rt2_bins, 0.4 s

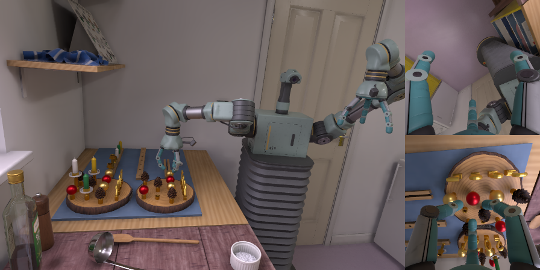R 293 -525 138, 0 0 -100, 92 -39 0, 41, tips 0 -28 147, 25 14 147, -25 14 147. L 421 166 417, 0 0 -100, 0 -100 0, 142, tips 0 82 147, 71 -41 147, -71 -41 147. Base. Camera 1285 -412 568, -96 1 -27, -1 100 8

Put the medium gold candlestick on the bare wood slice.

0 110 80 146 128 128 128 194 128 129 128 128 128 128 128 127 128 128 128 128 128 128 128 0 128 128 128 128 128 128 128 128 128 128 128 128
